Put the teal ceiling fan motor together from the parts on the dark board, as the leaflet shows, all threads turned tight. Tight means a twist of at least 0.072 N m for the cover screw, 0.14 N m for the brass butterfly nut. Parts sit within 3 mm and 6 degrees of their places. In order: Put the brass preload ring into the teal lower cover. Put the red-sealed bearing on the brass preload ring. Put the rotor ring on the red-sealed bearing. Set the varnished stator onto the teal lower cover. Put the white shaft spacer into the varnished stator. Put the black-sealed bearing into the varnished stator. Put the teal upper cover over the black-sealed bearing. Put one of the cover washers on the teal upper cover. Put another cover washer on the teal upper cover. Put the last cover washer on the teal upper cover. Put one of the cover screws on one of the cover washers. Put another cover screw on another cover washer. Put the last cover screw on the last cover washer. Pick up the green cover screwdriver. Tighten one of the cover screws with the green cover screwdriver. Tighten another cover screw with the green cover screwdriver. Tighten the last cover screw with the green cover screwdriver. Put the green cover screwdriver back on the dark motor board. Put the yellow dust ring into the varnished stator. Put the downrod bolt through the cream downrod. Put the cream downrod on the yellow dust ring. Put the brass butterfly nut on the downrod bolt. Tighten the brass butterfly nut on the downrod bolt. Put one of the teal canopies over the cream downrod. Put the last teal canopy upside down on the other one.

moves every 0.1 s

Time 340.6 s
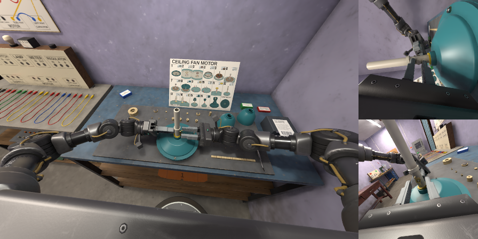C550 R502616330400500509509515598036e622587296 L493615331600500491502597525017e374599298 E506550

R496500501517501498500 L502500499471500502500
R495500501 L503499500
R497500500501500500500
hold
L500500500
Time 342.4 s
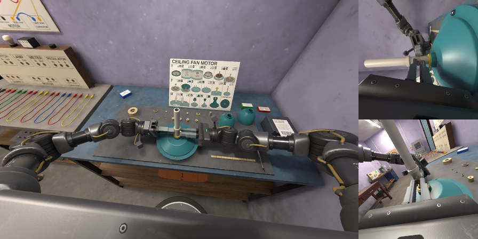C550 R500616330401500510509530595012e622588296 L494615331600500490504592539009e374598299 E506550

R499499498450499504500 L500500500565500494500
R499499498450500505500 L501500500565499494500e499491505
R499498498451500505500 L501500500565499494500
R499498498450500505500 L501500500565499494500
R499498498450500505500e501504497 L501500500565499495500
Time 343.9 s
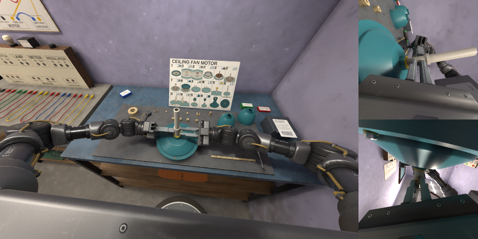C550 R500614330401499511490540409012e622597289 L494615331599500490496409459009e373588306 E506550

R499499501450499505500e498505498 L500500500565499494500e501491506
R499500501450500505500 L500500500565500494500
R500500501450500505500 L500500500566500495500
R500500501450500505500 L501500500566500495500
R500500501451499505500 L500500500565500494500
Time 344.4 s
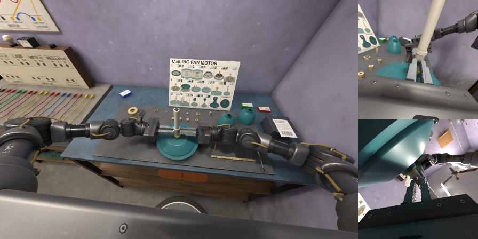C550 R500614331401500510491451413012e621601288 L494615331600500491491505401010e374584308 E506550

R500500500460499504500e498504498 L500500500552500495500
R500501500477500502500 L500500500530500497500
hold
hold
hold
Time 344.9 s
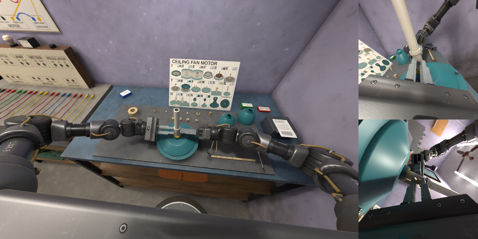C550 R500614331401500510494424436013e621602287 L494615331600500490492550414011e374583309 E506550

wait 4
R500500499502500500500 L500498500498500500500
R500500499503500500500 L500498500497500500500
R500500499503500500500 L500499500497500500500
hold
hold
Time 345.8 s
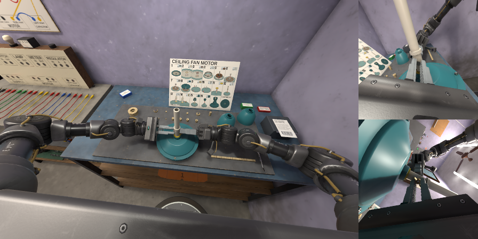C550 R500614331401499510494425434013e621602287 L494615331600501490491548412011e374583309 E506550

R500500499500499499510 L500499500500500499510
R500500499500499499508 L500499500500500500508
hold
L500500499
R502499500 L498500499
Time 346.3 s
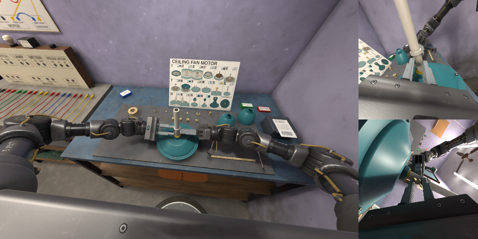C550 R500615331400500510493425434021e621602287 L494615331600500490491548413021e374583309 E506550

R510499499 L490500500
R518497499 L482498501
R522486498 L479488501
R520476497 L481476501e484481492
R512471498 L488471501e487480495
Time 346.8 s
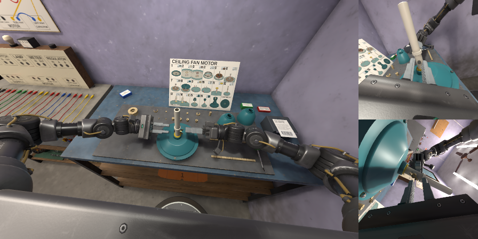C550 R507610330400500510493426434021e627598284 L487611332600501490491547412019e368579306 E506550

R505475499 L495474500e492485497
R501484500 L500484500e496492499
R500493501
hold
hold
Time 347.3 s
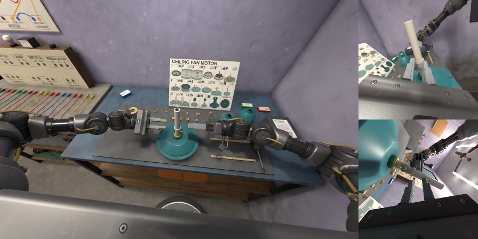C550 R509603330400500510493426434021e629595284 L486604332600501490491547412019e366575305 E506550

hold
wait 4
R500498500 L500499500
R500494500e501493501 L500495500e500495500
R500488500e501487501 L500489500e500489500
R500482499e500481500 L500482500e500482499
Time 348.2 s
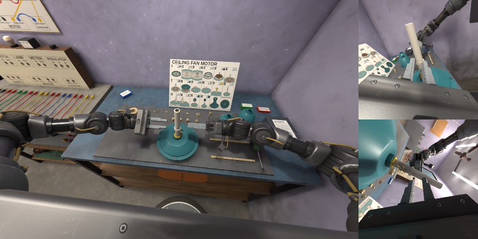C550 R509603330400500510493425434021e629594285 L486603332600500490491547412019e366575305 E506550

R500477499e500477500 L500477499e500478499
R500472500e501474500 L499472500e499474499
R500471500e501474501 L500471500e499473500
R500473500e501476500 L500473500e499475500
R500476500e500477500 L500476500e500477500
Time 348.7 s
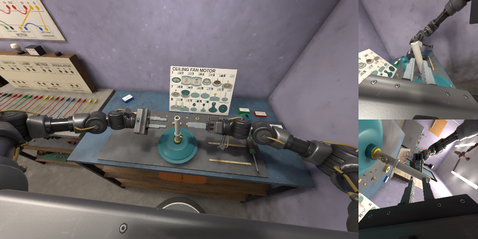C550 R509601330400500510493426434021e629594285 L486602332599500490491547412019e366574305 E506550

R500476500e500477500 L500477500e500477500
R500478500e500477500 L500478500e500477500
R500478500e500477500 L500477500e500477500
R500477500e500477500 L500477500e500477500
R500477500e500477500 L500477500e500477500
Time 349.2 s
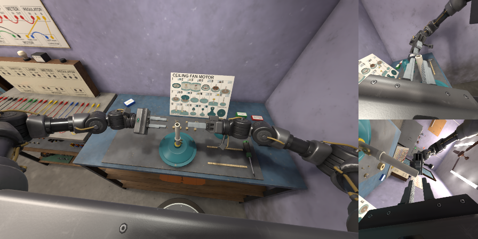C550 R509601330400500510493426434021e629594285 L486602332600500490491547412019e366574305 E506550

R500477500e500478500 L500478500e500478500
R500479500e500479499 L500479500e500479500
R500478500e500478500 L500478500e500478500
R500478500e500477500 L500478499e500477500
R500477500e500476500 L500476499e500477500
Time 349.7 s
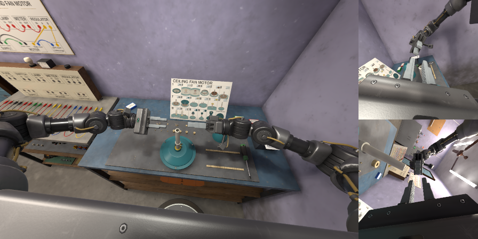C550 R509601330400500510493426434021e629594285 L486602332600500490491547412019e366574305 E506550

R500477499e500476499 L500477500e500477500
R500477499e500476499 L500477500e500476500
R500479500e500477499 L500480500e501477501
R500484500e499481499 L500484500e501481501
R500491500e499489499 L500491500e501489500
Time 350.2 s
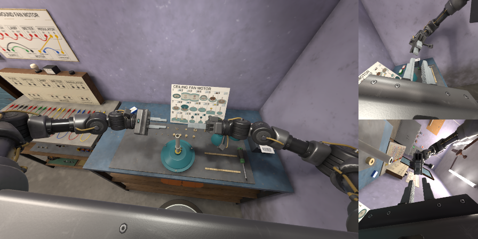C550 R509603330400500510493426434021e629594285 L486604332600501490491548412019e366575305 E506550

Re500496500 Le500496500
hold
hold
hold
hold
